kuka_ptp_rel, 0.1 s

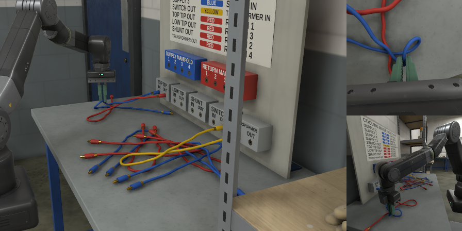R joints -49 55 53 -2 76 159, 535 433 35, -2 -7 -100, -94 34 0, 6. Torso joints 366. Base. Camera 60 -1128 498, 44 84 -31, 89 -46 1

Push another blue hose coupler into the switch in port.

PTP_REL {A1 0.00, A2 0.15, A3 -0.20, A4 0.00, A5 0.06, A6 0.00}
GRIP(4.3)
